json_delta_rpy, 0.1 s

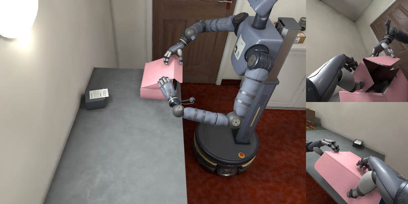R 505 -28 964, 2 44 -90, 95 26 15, 86, tips 15 -3 124, 21 97 126, 4 97 125, -12 97 122, -27 95 107. L 550 147 934, 26 -89 -38, -34 29 -90, 44, tips 15 -17 125, 21 -76 125, 4 -76 125, -13 -77 122, -28 -78 110. Base. Camera 581 1270 1879, 3 -71 -70, -100 -5 1

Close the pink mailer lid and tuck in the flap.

{"right": {"position": {"x": 0.2, "y": -1.0, "z": -2.0}, "rotation": {"roll": 0.0, "pitch": -0.5, "yaw": 0.0}, "grip": 0.81, "thumb": {"thumb_x": 0.0, "thumb_y": 5.0, "thumb_z": 1.0}, "index": {"index_x": -1.0, "index_y": -2.0, "index_z": 0.0}, "middle": {"middle_x": 0.0, "middle_y": -1.0, "middle_z": 0.0}, "ring": {"ring_x": 0.0, "ring_y": -1.0, "ring_z": 0.0}, "little": {"little_x": 0.0, "little_y": -1.0, "little_z": 1.0}}, "left": {"grip": 0.45}}
